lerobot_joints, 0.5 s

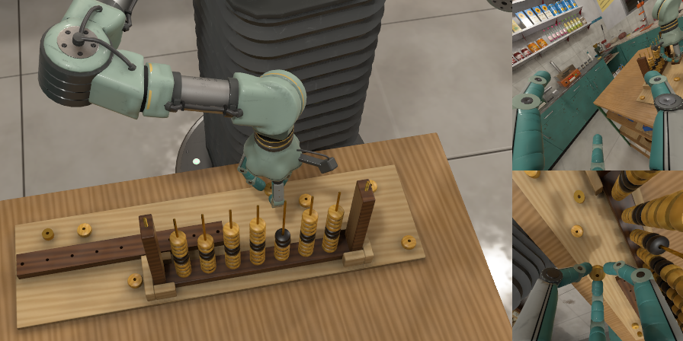R joints 97 39 -109 117 -118 88 -61, 436 -169 923, 0 0 -100, 38 -92 0, 21, tips 0 -18 146, 16 9 146, -16 9 146. L joints 16 35 35 118 -110 95 -149, 463 328 1140, 67 -74 -7, -74 -67 -4, 142, tips 0 82 147, 71 -41 147, -71 -41 147. Torso joints 384. Camera 1042 -401 2013, -50 17 -85, 31 95 0
{"right_j1.pos": 97.3, "right_j2.pos": 38.8, "right_j3.pos": -109.4, "right_j4.pos": 116.5, "right_j5.pos": -117.7, "right_j6.pos": 88.2, "right_j7.pos": -61.3, "right_grip.pos": 15, "right_thumb_x.pos": 0.0, "right_thumb_y.pos": -18.2, "right_thumb_z.pos": 146.1, "right_index_x.pos": 15.8, "right_index_y.pos": 9.3, "right_index_z.pos": 146.0, "right_middle_x.pos": -16.3, "right_middle_y.pos": 9.3, "right_middle_z.pos": 145.8, "left_j1.pos": 15.5, "left_j2.pos": 35.2, "left_j3.pos": 34.9, "left_j4.pos": 118.5, "left_j5.pos": -109.6, "left_j6.pos": 94.7, "left_j7.pos": -149.4, "left_grip.pos": 100, "left_thumb_x.pos": 0.0, "left_thumb_y.pos": 82.0, "left_thumb_z.pos": 146.6, "left_index_x.pos": 71.1, "left_index_y.pos": -41.0, "left_index_z.pos": 146.5, "left_middle_x.pos": -71.1, "left_middle_y.pos": -41.0, "left_middle_z.pos": 146.5, "t1.pos": 383.7}

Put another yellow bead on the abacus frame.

{"right_j1.pos": 110.9, "right_j2.pos": 36.9, "right_j3.pos": -106.2, "right_j4.pos": 105.1, "right_j5.pos": -105.5, "right_j6.pos": 99.3, "right_j7.pos": -78.1, "right_grip.pos": 4, "right_thumb_x.pos": 0.0, "right_thumb_y.pos": -14.1, "right_thumb_z.pos": 144.7, "right_index_x.pos": 10.2, "right_index_y.pos": 6.0, "right_index_z.pos": 143.5, "right_middle_x.pos": -11.2, "right_middle_y.pos": 6.1, "right_middle_z.pos": 143.5, "left_j1.pos": 15.5, "left_j2.pos": 35.2, "left_j3.pos": 34.8, "left_j4.pos": 118.4, "left_j5.pos": -109.7, "left_j6.pos": 94.7, "left_j7.pos": -149.4, "left_grip.pos": 100, "left_thumb_x.pos": 0.0, "left_thumb_y.pos": 82.0, "left_thumb_z.pos": 146.6, "left_index_x.pos": 71.1, "left_index_y.pos": -41.0, "left_index_z.pos": 146.5, "left_middle_x.pos": -71.1, "left_middle_y.pos": -41.0, "left_middle_z.pos": 146.5, "t1.pos": 383.7}
